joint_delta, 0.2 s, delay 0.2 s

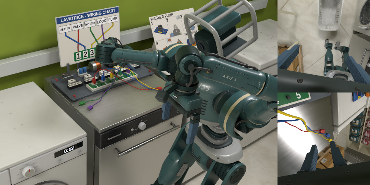R joints 96 23 104 102 -141 -62 -21, 31 -587 155, -71 14 -69, -70 -17 69, 30. L joints -23 141 47 79 135 -107 27, 418 295 477, 0 0 -100, 0 -100 0, 110. Torso joints 434. Base. Camera 950 920 1081, -45 -72 -53, -87 49 8

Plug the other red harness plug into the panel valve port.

R400566614500511572196500 L500499499503499502501500 T501 B500500500
